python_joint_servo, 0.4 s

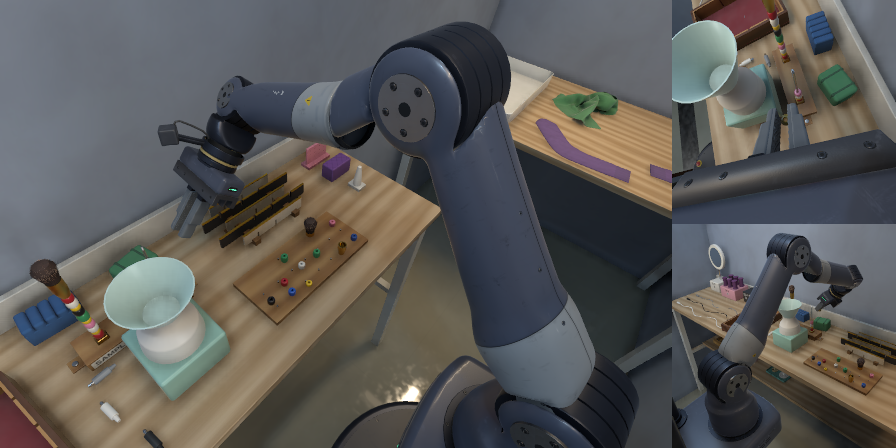R joints 10 49 62 -137 -74 -105, 634 51 187, 11 65 -76, 99 -16 0, 12. Torso joints 512. Base. Camera 225 267 659, 33 -59 -73, -82 -56 8
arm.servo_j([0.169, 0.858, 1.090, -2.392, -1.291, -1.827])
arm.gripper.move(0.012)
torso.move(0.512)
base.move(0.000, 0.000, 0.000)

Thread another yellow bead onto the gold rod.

arm.servo_j([0.094, 1.002, 0.794, -2.416, -1.460, -1.798])
arm.gripper.move(0.008)
